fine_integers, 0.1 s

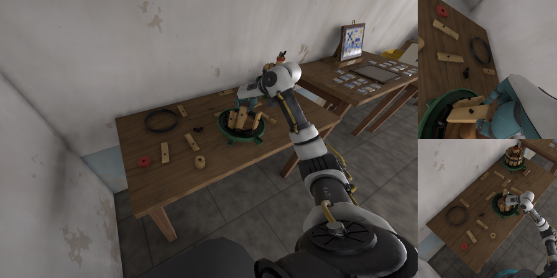R 547 -440 226, 25 -20 -95, 70 71 4, 16, tips 15 24 124, 15 67 126, 6 44 67, -10 42 60, -22 41 54. Base. Head -26 43. Camera 96 -42 632, 61 -32 -72, -44 -90 2
54667,-43954,22622,10808,26125,-1268,1641,1520,2410,12418,1467,6715,12582,645,4385,6675,-963,4169,5980,-2167,4073,5379,0,0,0,-4528,7512

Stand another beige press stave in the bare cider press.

54651,-43947,22635,10809,26125,-1271,150,1585,2983,12320,1546,6186,12473,639,4387,6666,-970,4166,6027,-2149,4076,5364,9,-8,-2,-4516,7516
